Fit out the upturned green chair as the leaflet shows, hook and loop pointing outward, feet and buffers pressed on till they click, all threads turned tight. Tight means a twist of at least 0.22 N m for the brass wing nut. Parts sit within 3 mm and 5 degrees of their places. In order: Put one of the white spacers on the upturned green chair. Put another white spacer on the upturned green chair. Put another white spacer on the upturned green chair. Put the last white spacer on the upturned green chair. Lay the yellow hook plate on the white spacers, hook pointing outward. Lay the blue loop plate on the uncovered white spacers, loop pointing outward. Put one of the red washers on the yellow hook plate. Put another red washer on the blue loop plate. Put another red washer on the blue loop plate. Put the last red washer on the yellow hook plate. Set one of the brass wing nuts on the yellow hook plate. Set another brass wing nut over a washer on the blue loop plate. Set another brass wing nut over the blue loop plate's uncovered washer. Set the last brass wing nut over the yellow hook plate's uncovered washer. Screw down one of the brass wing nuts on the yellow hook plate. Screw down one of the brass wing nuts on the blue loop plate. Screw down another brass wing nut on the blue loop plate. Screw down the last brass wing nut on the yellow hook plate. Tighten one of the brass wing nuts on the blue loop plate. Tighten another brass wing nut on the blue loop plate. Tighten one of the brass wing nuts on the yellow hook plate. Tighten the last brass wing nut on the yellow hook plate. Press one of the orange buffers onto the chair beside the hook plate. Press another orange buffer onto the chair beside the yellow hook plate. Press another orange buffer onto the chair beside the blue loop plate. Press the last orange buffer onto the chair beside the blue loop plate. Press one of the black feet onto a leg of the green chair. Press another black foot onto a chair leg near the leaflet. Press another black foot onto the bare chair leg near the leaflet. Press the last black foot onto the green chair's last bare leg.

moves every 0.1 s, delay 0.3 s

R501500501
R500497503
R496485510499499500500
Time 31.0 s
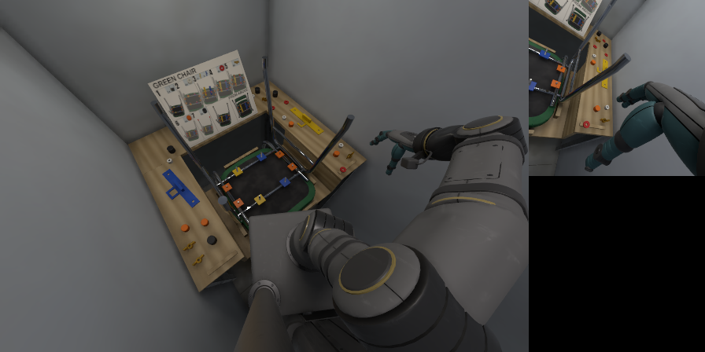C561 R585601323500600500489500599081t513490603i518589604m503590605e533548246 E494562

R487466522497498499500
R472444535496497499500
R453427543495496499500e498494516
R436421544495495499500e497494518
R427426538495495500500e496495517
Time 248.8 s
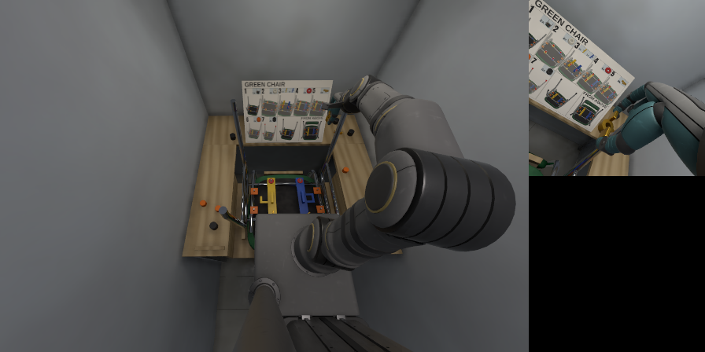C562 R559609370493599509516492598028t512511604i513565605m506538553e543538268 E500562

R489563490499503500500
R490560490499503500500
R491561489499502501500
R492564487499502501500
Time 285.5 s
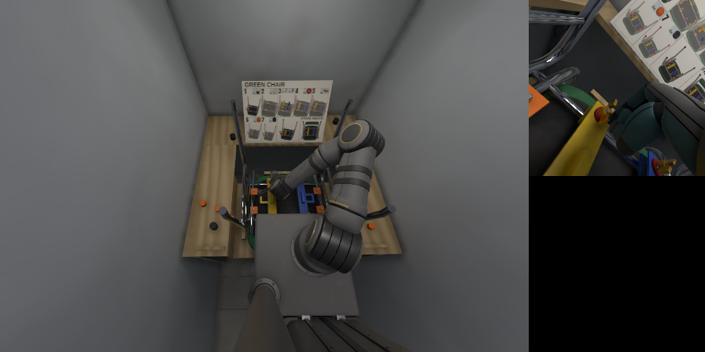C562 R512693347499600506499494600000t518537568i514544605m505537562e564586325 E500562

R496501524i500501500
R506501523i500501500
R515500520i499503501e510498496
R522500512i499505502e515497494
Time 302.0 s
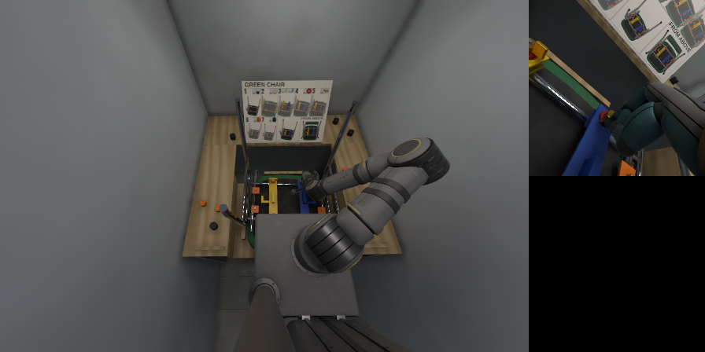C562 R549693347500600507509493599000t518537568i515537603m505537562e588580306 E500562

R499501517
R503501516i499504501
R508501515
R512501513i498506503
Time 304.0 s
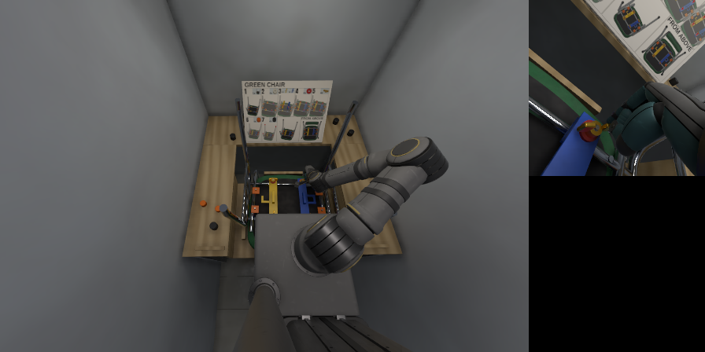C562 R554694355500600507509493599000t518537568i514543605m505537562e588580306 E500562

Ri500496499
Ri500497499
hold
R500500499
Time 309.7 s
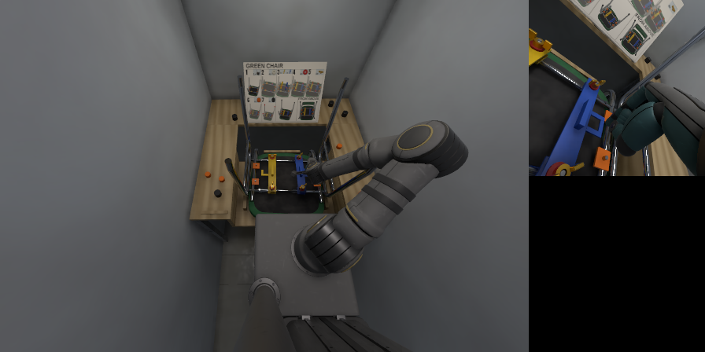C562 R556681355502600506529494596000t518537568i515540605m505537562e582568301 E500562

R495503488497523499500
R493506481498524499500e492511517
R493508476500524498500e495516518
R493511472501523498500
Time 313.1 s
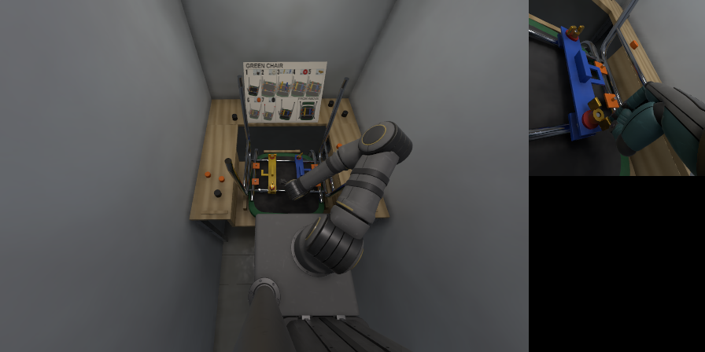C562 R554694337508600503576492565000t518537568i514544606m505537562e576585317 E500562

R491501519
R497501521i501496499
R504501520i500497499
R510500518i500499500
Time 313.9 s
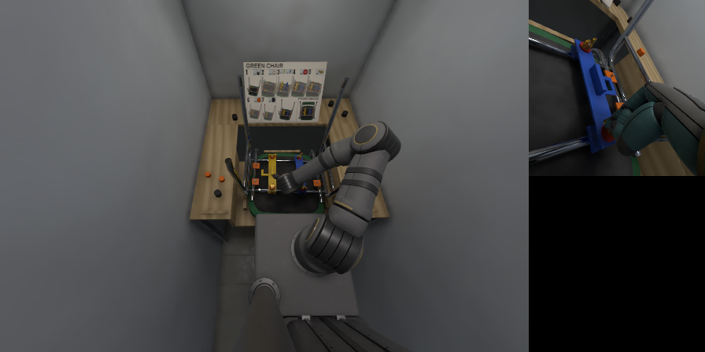C561 R543694346508600502576493565000t518537568i515535603m505537562e568586322 E500562

R517500489i499504501e511496492
R513500485e510498493
R506500481i499504502
R501499480i499505502
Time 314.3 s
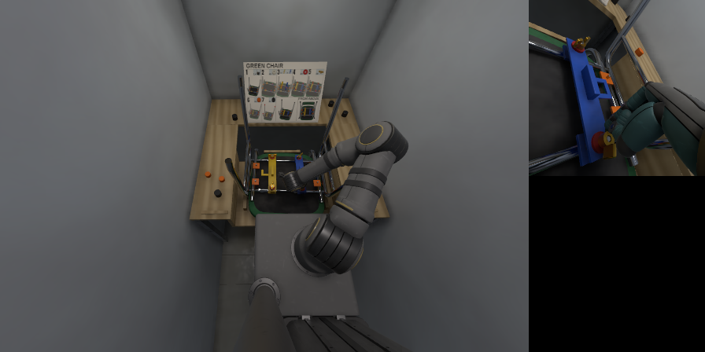C561 R549694347507600503576493565000t518536568i515535603m505537562e571584320 E500562

R494499481i499504501
R489499484i499503501
R483500488
R481500494
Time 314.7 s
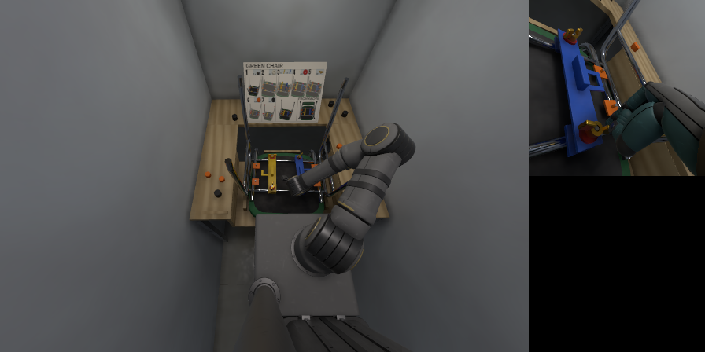C561 R551694342507600503576492565000t518537568i514540605m505537562e573584318 E500562

R480500501
R481500507i500498500
R484501513e494507506
R489501518i500496499
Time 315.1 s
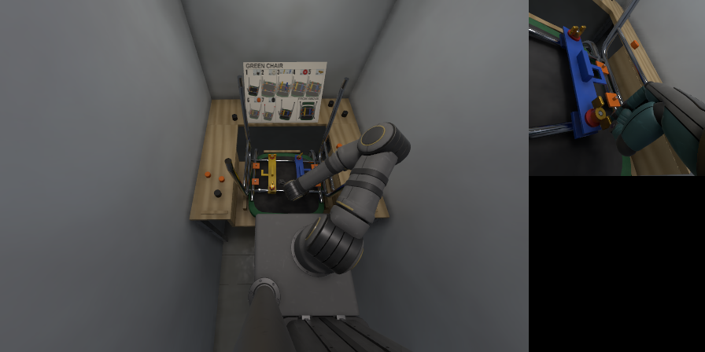C562 R552695336508600503576493565000t518537568i513546606m505537562e576586318 E500562

R496501521i500496499
R502500522i500497499
R509500519i500498499
R514500515
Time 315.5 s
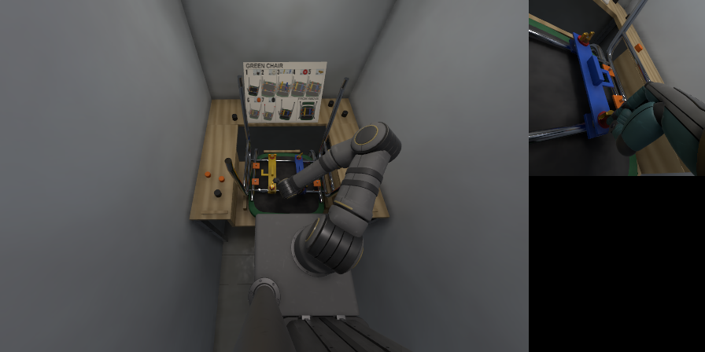C562 R547695339508600502576493565000t518537568i514542605m505537562e574588320 E500562

R518500509
R520501503i499504502
R519500496
R518500490i499505502
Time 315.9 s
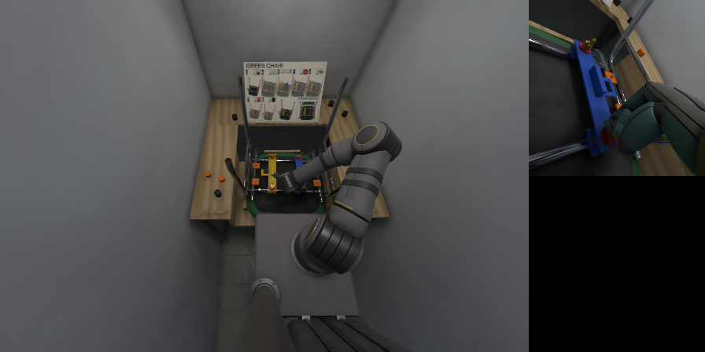C561 R544694347507600503576493565000t518537568i515536603m505537562e569587322 E500562

R514499485i499505502e509497493
R508499482e508499495
R502500480
R495500481
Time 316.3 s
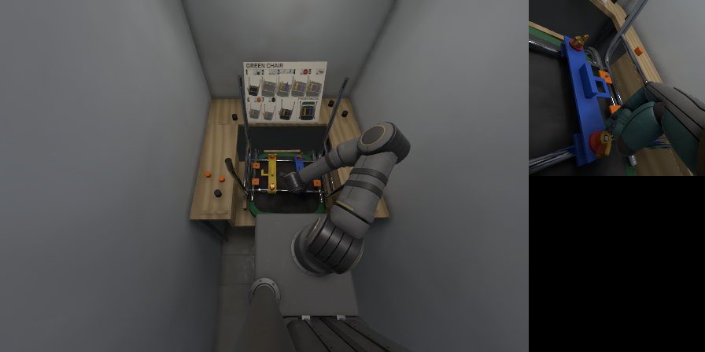C561 R550694347507600503576493565000t518537568i515537603m505537562e572585319 E500562

R490500484
R485499488
R482499494i500498499
R480500499
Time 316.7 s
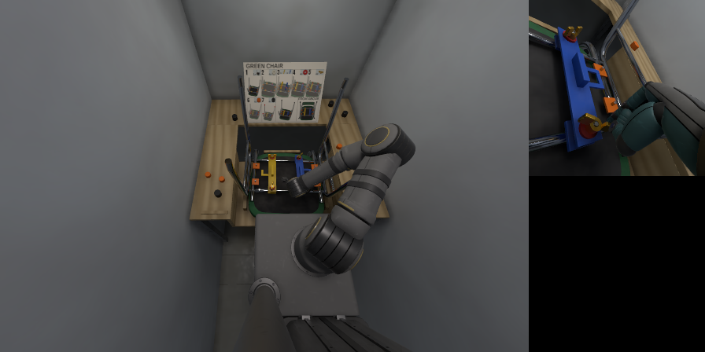C561 R557696340508600503576492564000t518537568i514543605m505537562e579587317 E500562

R481500506i500497499
R483501512i500496499
R488500517i501495499e495505504
R493501520
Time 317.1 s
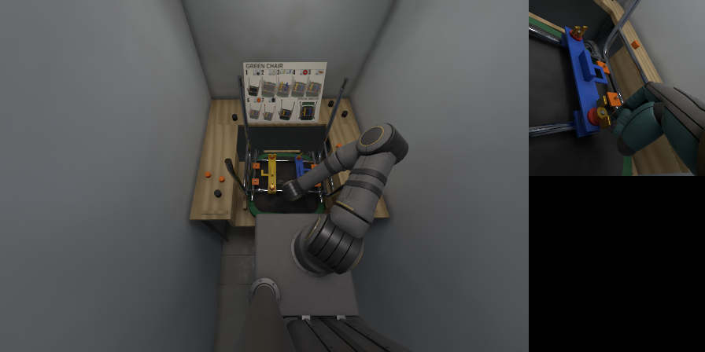C562 R546691335508600503576492565000t518537568i514545606m505537562e571583317 E500562

R501501521i501496498
R507501520i500498499
R513500516i500499500
R517500511i499502501
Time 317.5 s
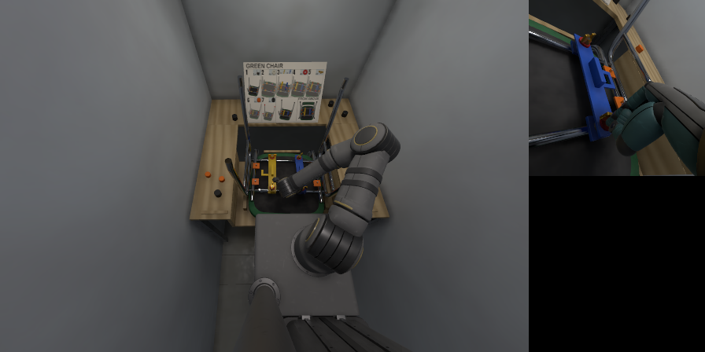C561 R548696341508600502576493564000t518537568i515540604m505537562e575590321 E500562

R520500504i499503501
R520500498i499504502
R518500492i499506502
R515500486
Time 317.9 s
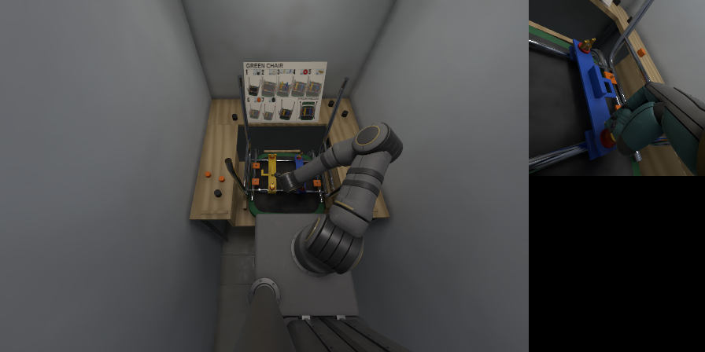C561 R545695347507600502576493565000t518537568i515535603m505537562e570587322 E500562

R509499483i499506502e509499494
R504499480
R497499481i499506502
R491500482i499505501
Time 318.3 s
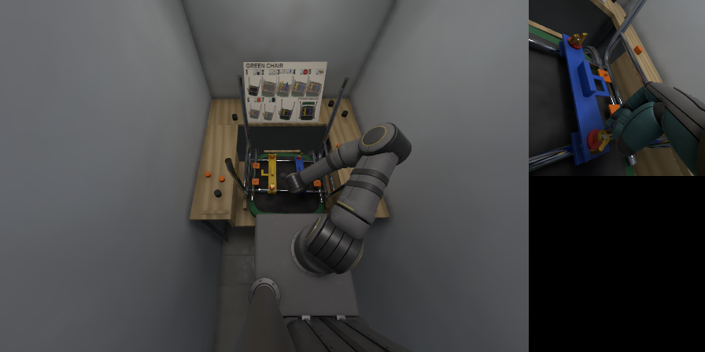C561 R550695346507600503576493565000t518537568i515537603m505537562e573585319 E500562

R486500487
R482500492i500499499
R480500498i500495499
R480500504i501492498
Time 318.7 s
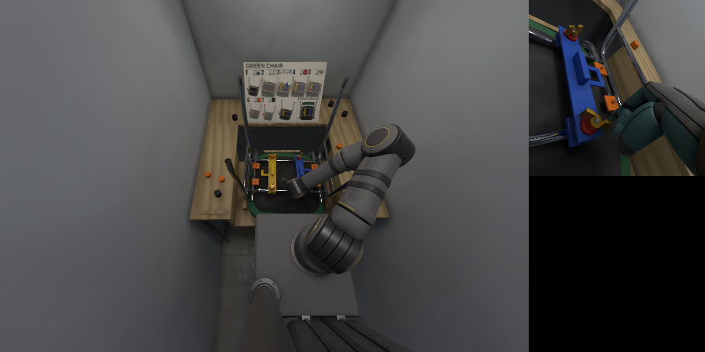C562 R550691337507600503575493565000t518537568i514546606m505537562e574582315 E500562

R483500512i501491498
R487500517i501491497
R492501520i501491497
R498501521i501495498e500502501
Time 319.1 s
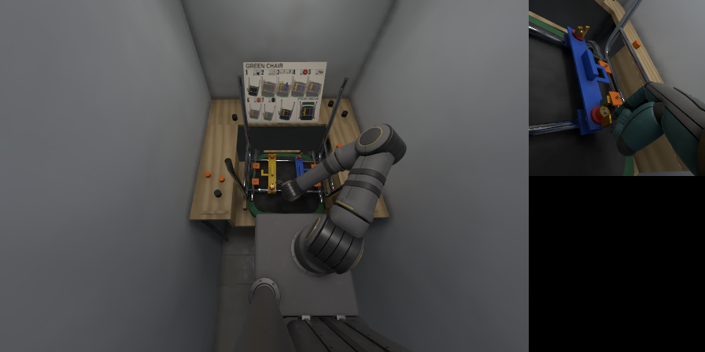C562 R545691335508600503576493565000t518537568i513547606m505537562e571584318 E500562

R501500516i501496498
Ri501496498
R501500504
hold
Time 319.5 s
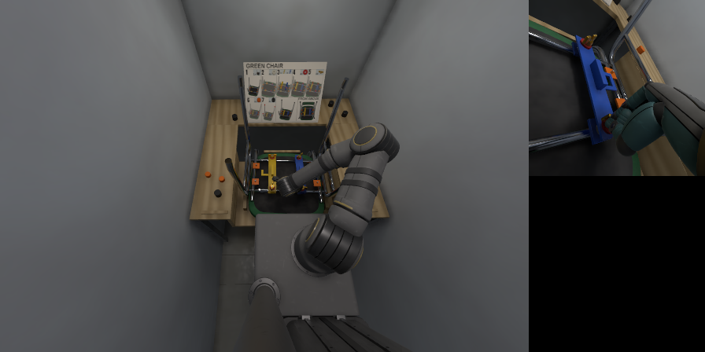C561 R548697343508600502576493564000t518537568i515536603m505537562e575590322 E500562

Ri499504502
Ri498507504
R501500501i499507504
R506500504i498507503
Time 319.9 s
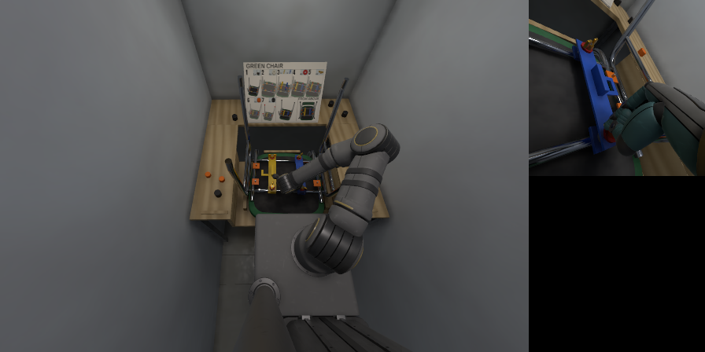C561 R548697345507600503576493564000t518537568i516532601m505537562e575591321 E500562

R512500507i499506502
R517500507
R520500505
R518500501i499507502
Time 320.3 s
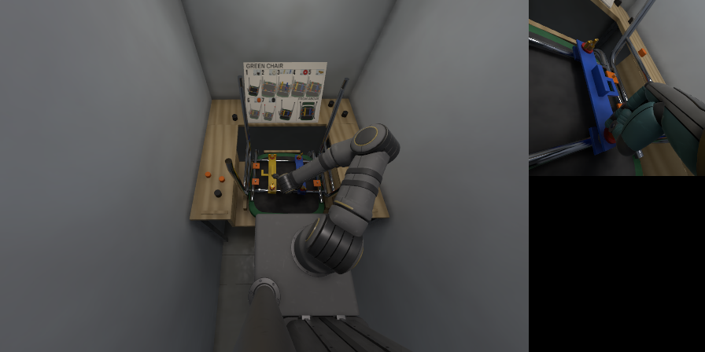C561 R549697345507600503576493564000t518537568i515537604m505537562e575591321 E500562

R515500498
R510500496i498508502
R507500495i499506502
hold
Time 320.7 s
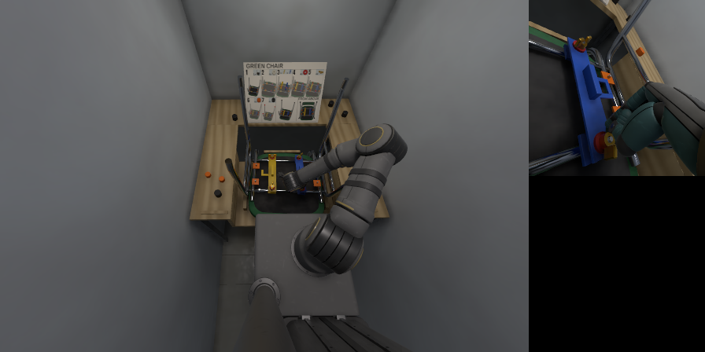C561 R554697347507600503576493564000t518537568i515538604m505537562e577589319 E500562

Ri499506502
hold
hold
hold
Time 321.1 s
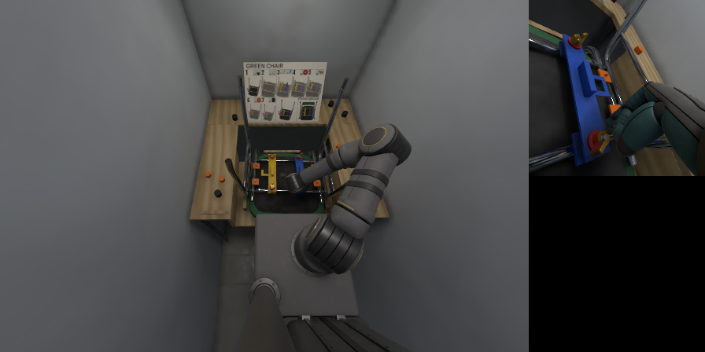C561 R556697345507600503576493564000t518537568i515540604m505537562e579588318 E500562

R498490501500498500500i499505501
R493481503501495500500e500485493
R485478505502489500500
R477483504502483500500i500501500
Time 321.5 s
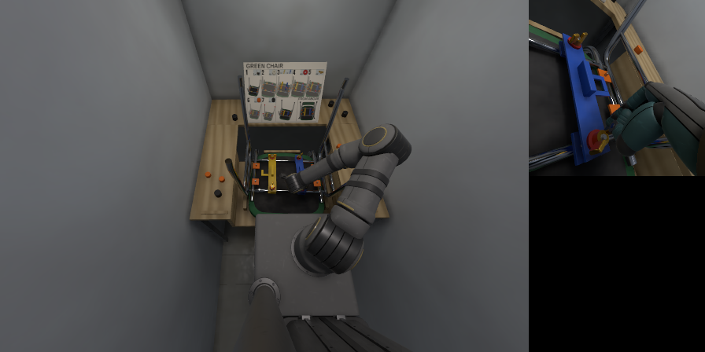C561 R556697345507600503576493564000t518537568i515541605m505537562e579588318 E500562

R472492504502478500500i500499500
R470500503503476500500i500499500
R470505503503475500500
R471508502502474500500e493508508
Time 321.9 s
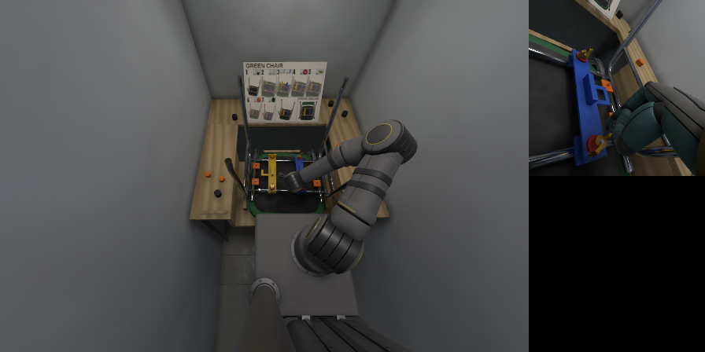C562 R550690346507600505567491573000t518537568i514541605m505537562e577582316 E500562

R472509502502474500500
R474508501501473500500
R476507501501474501500
R477505501500474501500
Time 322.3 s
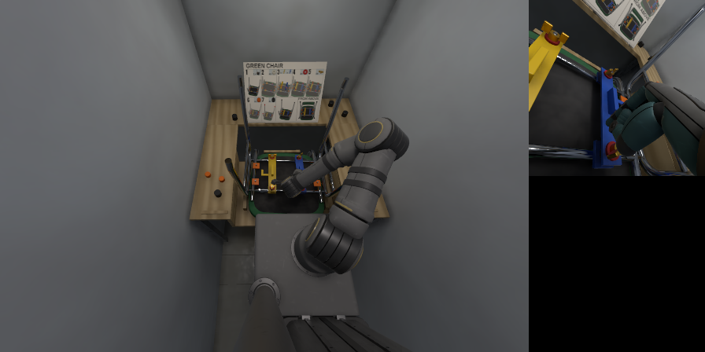C561 R536690349505599510545489589000t518537568i514540605m505537562e568582320 E500562

R478503500500474501500
R480501499500474501500
R480498498499474500500e501493496
R481496497499474500500e501490495
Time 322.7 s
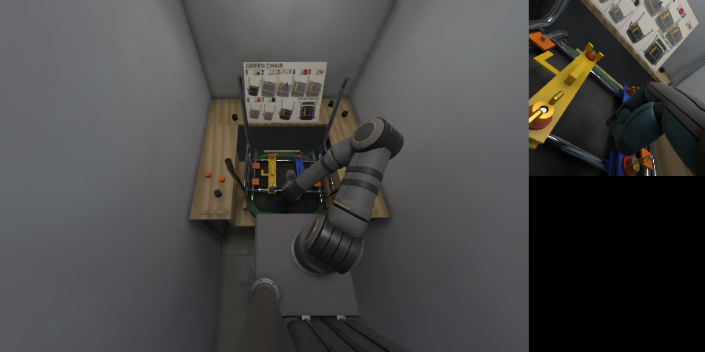C561 R528693349502599512518488598000t518537568i514540605m505537562e567583322 E500562

R480492496498474500500e501487493
R480490495498474501500e500484492
R480487494498474501500
R480487493498474501500
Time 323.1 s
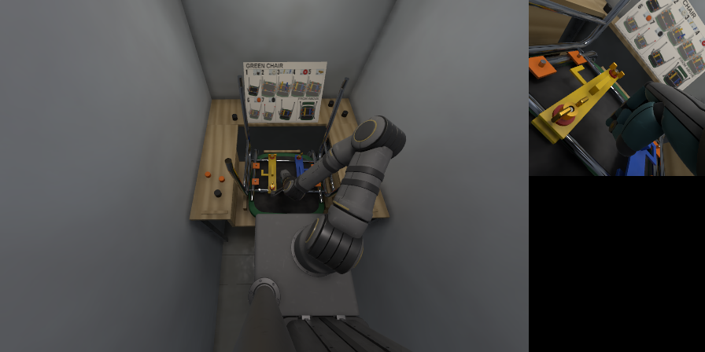C561 R521692348499599511490489599000t518537568i514540605m505537562e566581321 E500562

R481488493498475501500
R483491493498477500500
R488496494498481500500
R492501496499485500500
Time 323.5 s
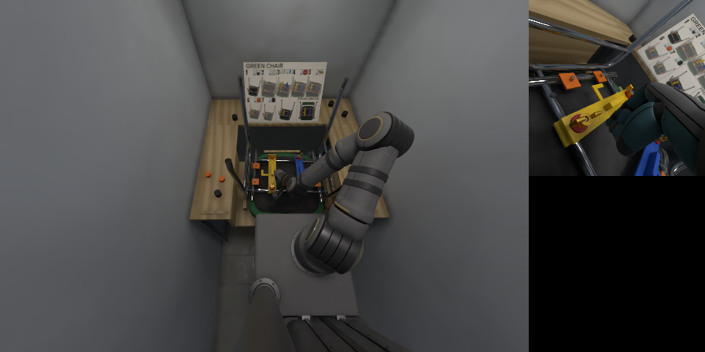C561 R521691346495600508463491593000t518537568i514540605m505537562e572578317 E500562

R496503498
hold
hold
hold
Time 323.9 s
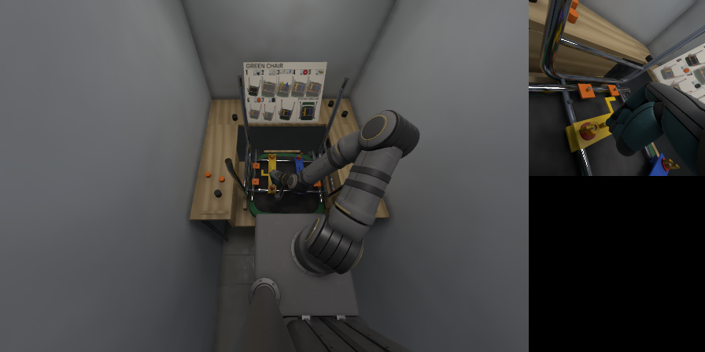C561 R517690344494600505445492583000t518537568i514540605m505537562e572575316 E500562

hold
R491503502
R483506503
R482510503
R488513503
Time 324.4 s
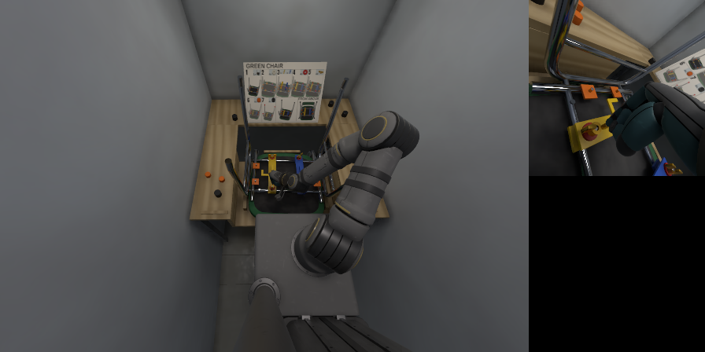C561 R516690344494600505443492582000t518537568i514540605m505537562e572576316 E500562

R495513503
R499511504
R504507508
R509504510
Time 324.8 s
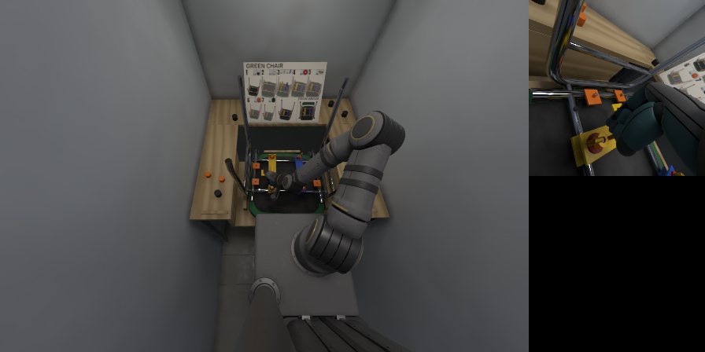C561 R511693345494600505443492582000t518537568i514540605m505537562e569579319 E500562

R515501510
R519500506
R520500500e519501490
R519500495
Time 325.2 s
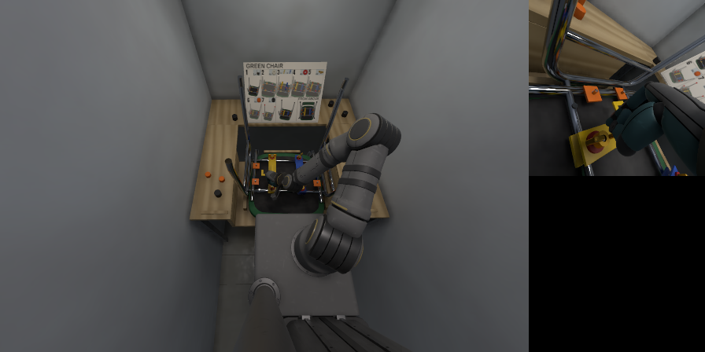C561 R513696347494600505443492582000t518537568i514540605m505537562e569582321 E500562

R516500489
R512499485
R506499482i500497499
R501499480i501496499
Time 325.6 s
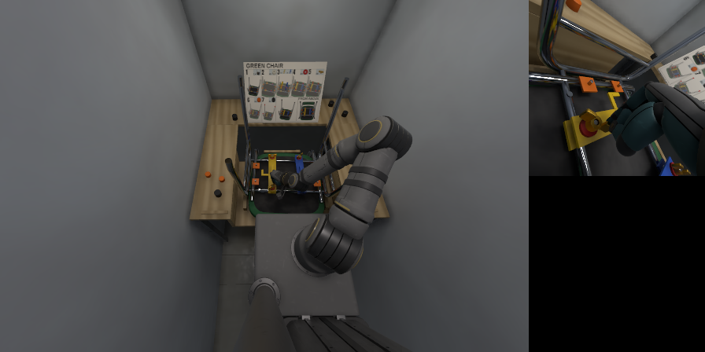C561 R512694348494600505443492581000t518537568i514542605m505537562e568580319 E500562

R494499481
R488499483i501495498
R483500489i501495498
R480500494
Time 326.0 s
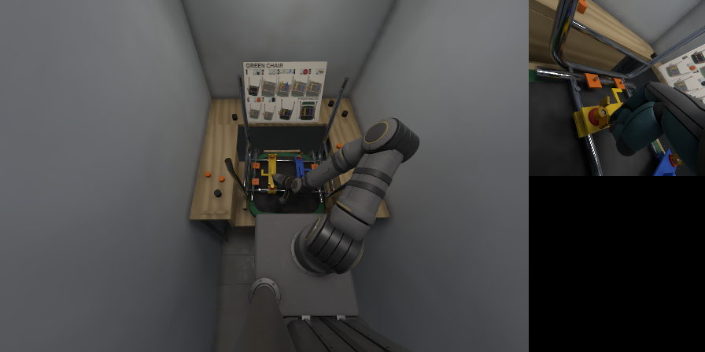C561 R514693342494600505443492582000t518537568i514543605m505537562e571579317 E500562

R479500502i500497499
R481500508
R485500514
R490500518i500501501
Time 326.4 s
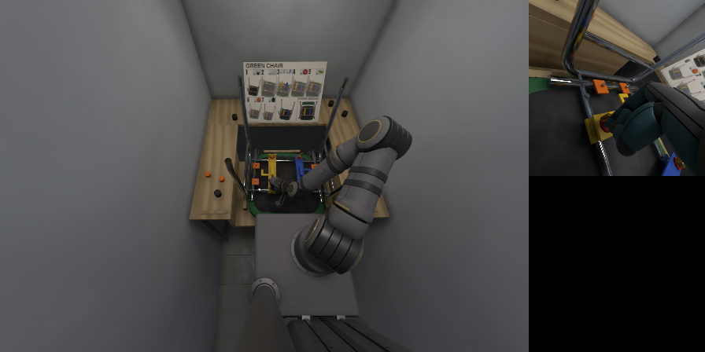C562 R515694337494600505443492582000t518537568i515537603m505537562e573581317 E500562

R497501519
R503501520i499503501
R510501518i499503501
R515501514i499503501
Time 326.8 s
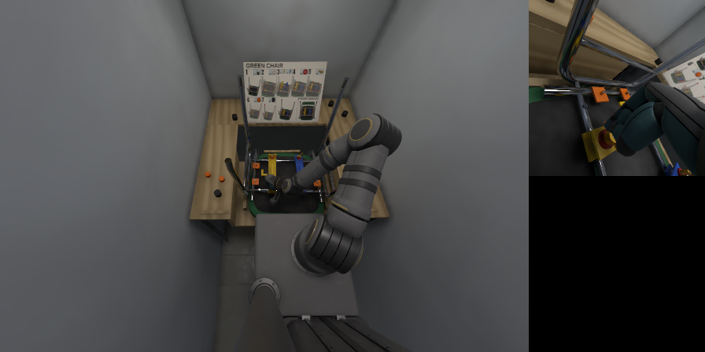C561 R505693343494600505443492581000t518537568i515535603m505537562e564580322 E500562

R519500508i499504501
R521500502
R521500496i499504501
R518500490i499504501
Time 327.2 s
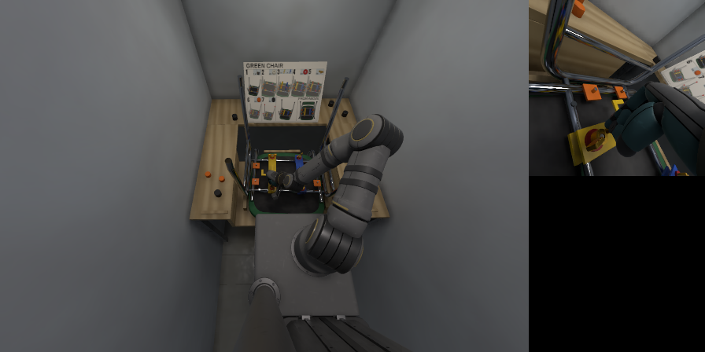C561 R507694348494600505443492581000t518536568i515536603m505537562e565580321 E500562

R513500484i499504501e515500492
R508499481i499504501
R501499480i499504501
R495499480
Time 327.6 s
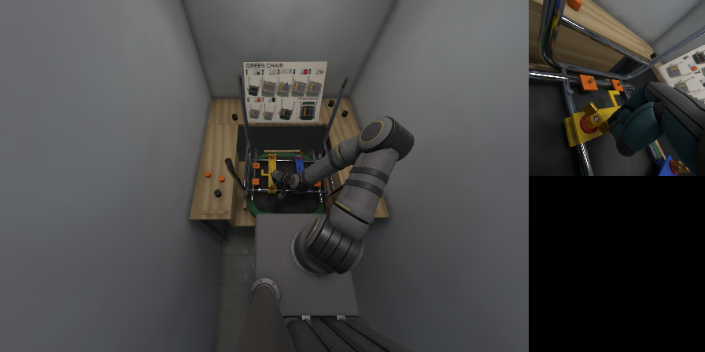C561 R513694347494600505443492582000t518537568i514540604m505537562e569580319 E500562

R488500484i500501500
R484500488
R480500494499499500500i500499500
R479500500
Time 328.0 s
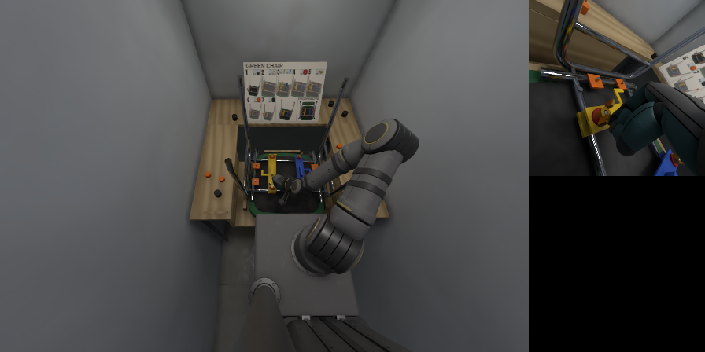C562 R519694339494600505443492582000t518537568i514543606m505537562e576581316 E500562

R481500507i499503501
R484500513
R490500517
R496500520
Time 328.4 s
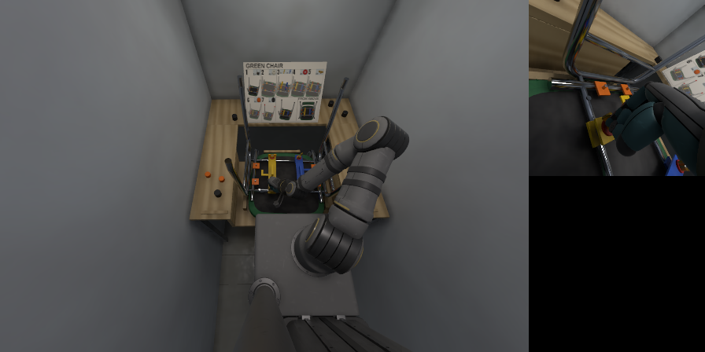C562 R513695338494600505443493582000t518537568i515540604m505537562e572581318 E500562

R503501520
R510501518i499504501
R515501514
R519501509
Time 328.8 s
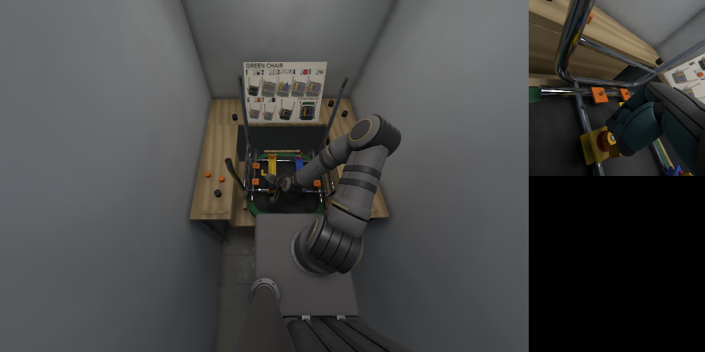C561 R505694344494600504442493581000t518537568i515540604m505537562e564581322 E500562

R520500502i499504501
R520500496
R518500490i499504501
R514500485
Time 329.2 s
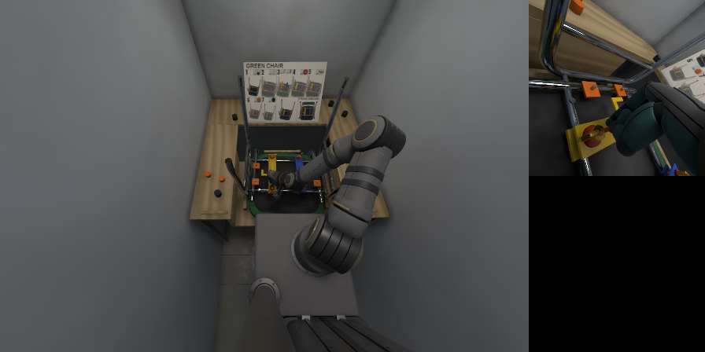C561 R509694348494600504442493581000t518537568i514540605m505537562e566581321 E500562

R507499482e512501493
R501499480i499500500e507502496
R494499481i500499500e500502501
R489499483i500498499
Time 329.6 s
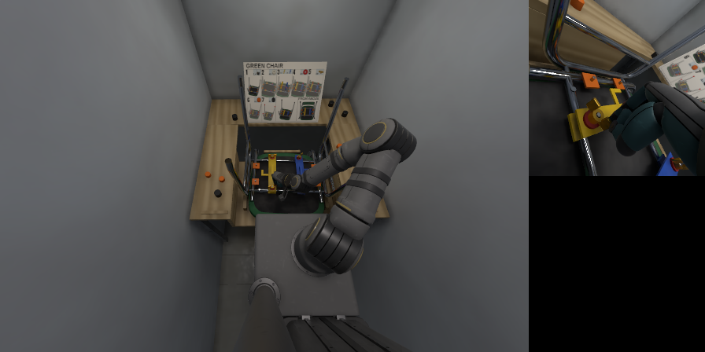C561 R514694346494600505442493581000t518537568i514544606m505537562e571580318 E500562

R483499488
R480500493
R479500500i500498499
R480500507i500498499
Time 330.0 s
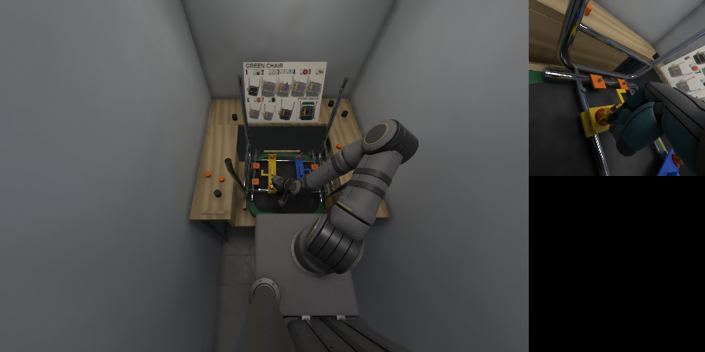C562 R518695338494600505443493582000t518537568i514544606m505537562e577582316 E500562

R484500513
R488500517i500499500
R496501520i499502501
R502501520
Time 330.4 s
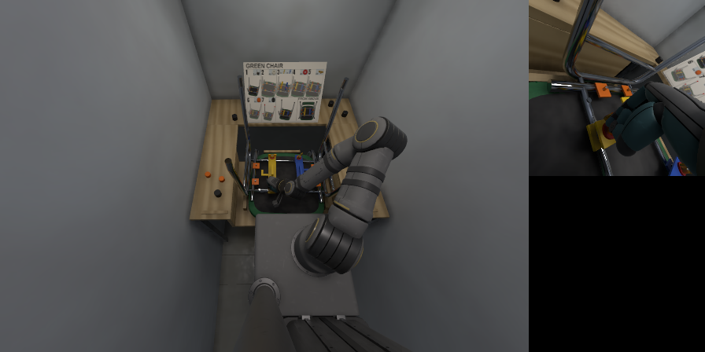C562 R512695338494600504443493582000t518537568i515538603m505537562e572582319 E500562

R509501518i499502501
R514501515
R519501509i499502501
R521500503
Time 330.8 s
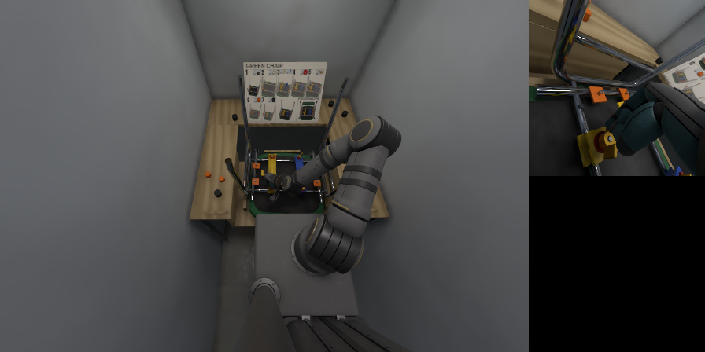C561 R505694346494600504442493581000t518537568i515536603m505537562e565582322 E500562

R521500497
R518500490i500501500
R514500485
R508499481i500499500
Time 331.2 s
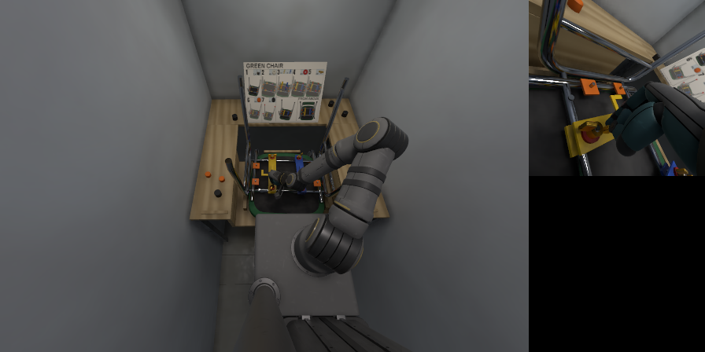C561 R510695348494600504442493581000t518537568i515539604m505537562e568581320 E500562

R502499480i500499500e508502496
R496499481i500498500e503503499
R489500483i500497499e497504504
R484499487i501496498
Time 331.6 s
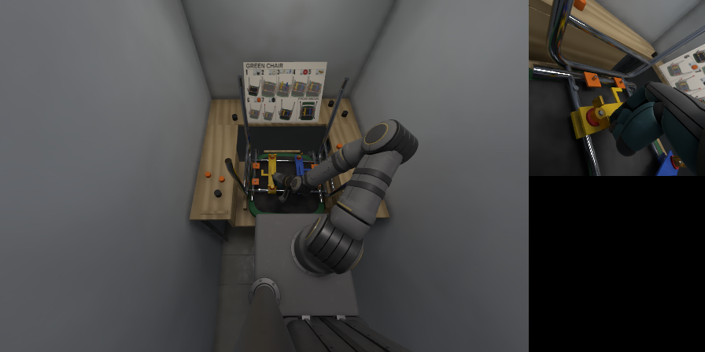C561 R514695344494600505442493581000t518537568i514544606m505537562e572581318 E500562

R480499493
R479500499i500497499
R480500507
R483500511i500499500
